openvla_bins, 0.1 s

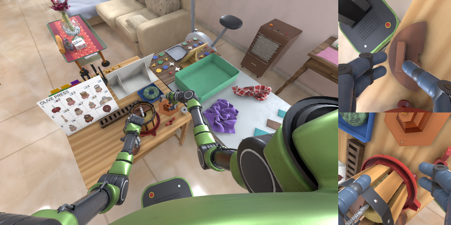R -23 -58 984, -40 30 87, 81 55 19, 67, tips 0 -43 145, 12 42 147, -12 42 147. L -236 214 937, 4 82 57, -85 -27 45, 21, tips 0 19 145, 12 -19 146, -12 -18 146. Base. Camera 1757, 0 -51 -86

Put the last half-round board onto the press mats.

128 128 128 128 128 128 136 128 128 128 128 128 128 128 128 128 128 132 134 132 122 132 41 128 128 128 128 128 128 128 128 128 128 128 128
